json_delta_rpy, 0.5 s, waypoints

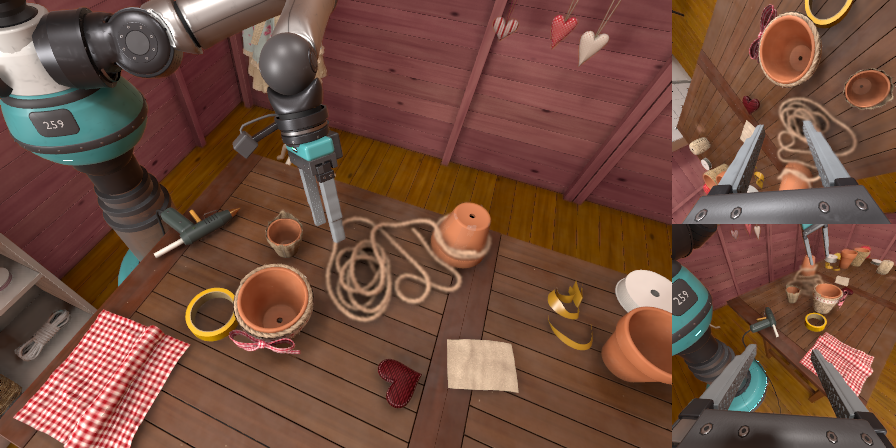R 292 -78 213, -11 81 -58, 99 11 -4, 80. L 361 422 182, 42 12 -90, -86 -26 -44, 56. Camera 682 357 617, -59 14 -80, 22 98 1

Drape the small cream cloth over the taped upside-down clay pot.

{"right": {"position": {"x": 0.1, "y": 0.0, "z": -0.1}}, "left": {"position": {"x": 55.7, "y": 65.8, "z": -39.4}, "rotation": {"roll": -16.3, "pitch": -7.1, "yaw": 32.8}}}
